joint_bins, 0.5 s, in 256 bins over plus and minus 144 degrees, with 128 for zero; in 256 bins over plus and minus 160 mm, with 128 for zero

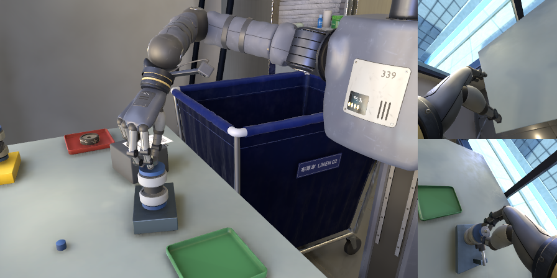R joints 108 59 -107 114 83 -51 26, 526 -193 146, -1 0 -100, 83 55 0, 18, tips 13 29 125, 25 63 126, 5 62 125, -9 41 57, -21 40 52. L joints 41 64 -6 122 67 -103 31, 466 362 229, 0 0 -100, -100 0 0, 96, tips 15 12 123, 21 -106 124, 4 -106 125, -13 -107 122, -28 -104 102. Torso joints 633. Base. Camera 764 430 465, -48 -79 -39, -85 52 -1

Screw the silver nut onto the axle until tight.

130 117 126 131 114 102 184 8 129 128 128 128 128 128 128 128 128 128 130 127 127 130 126 128 128 128 128 128 128 128 255 128 128 128 128 128 128 128 128 128 128 128 128 128 128 128 128 128 128 128
